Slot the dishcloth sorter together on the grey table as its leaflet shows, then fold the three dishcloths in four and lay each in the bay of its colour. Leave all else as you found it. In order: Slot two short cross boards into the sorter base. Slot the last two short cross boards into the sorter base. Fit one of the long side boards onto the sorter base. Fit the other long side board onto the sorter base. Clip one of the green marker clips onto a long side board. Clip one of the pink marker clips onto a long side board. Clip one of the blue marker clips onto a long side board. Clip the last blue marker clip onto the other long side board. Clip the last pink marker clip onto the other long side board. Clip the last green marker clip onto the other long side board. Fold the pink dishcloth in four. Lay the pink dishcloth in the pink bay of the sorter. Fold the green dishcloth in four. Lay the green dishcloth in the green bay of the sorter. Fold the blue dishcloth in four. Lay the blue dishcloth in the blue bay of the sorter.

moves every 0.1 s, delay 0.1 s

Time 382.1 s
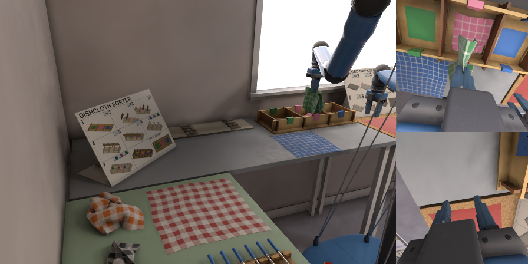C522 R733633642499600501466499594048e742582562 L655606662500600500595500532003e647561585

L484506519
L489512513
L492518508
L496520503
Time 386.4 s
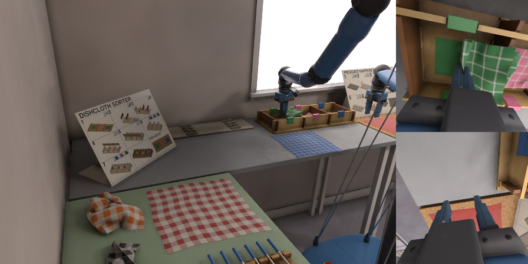C522 R733633642499600501466499594048e742582562 L619638659506600504595493531003e630564580

hold
hold
hold
hold
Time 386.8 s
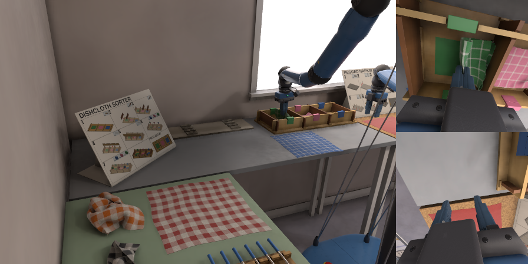C522 R733633642499600501466499594048e742582562 L619638660506600504595493531003e630564580

hold
L499500500
L497501499501500499500
L495503498
L493504497501500498500
L490505496501500498500
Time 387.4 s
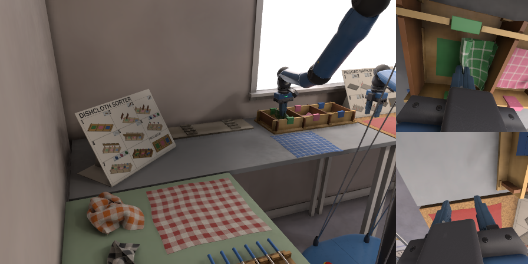C522 R733633642499600501466499594048e742582562 L617639659508600505595491531003e629564580

L489506495501500498500
L489506496502500498500
L489506496502500498500
L489506496501500498500
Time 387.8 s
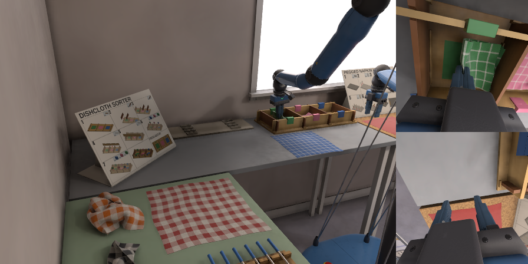C522 R733633642499600501466499594048e742582562 L612642657511599507594487531003e626565578

L490506496501500497500
L490507496502499497500
L490507496502500498500
L492506496
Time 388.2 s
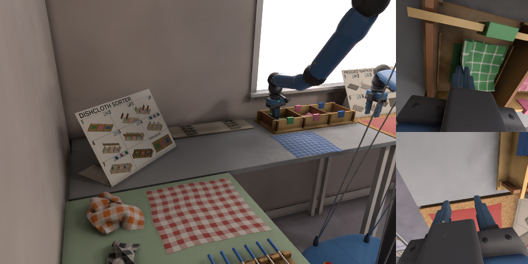C522 R733633642499600501466499594048e742582562 L608645656515598509594483531003e623564577

L494505498
L496504499
L497502499
hold
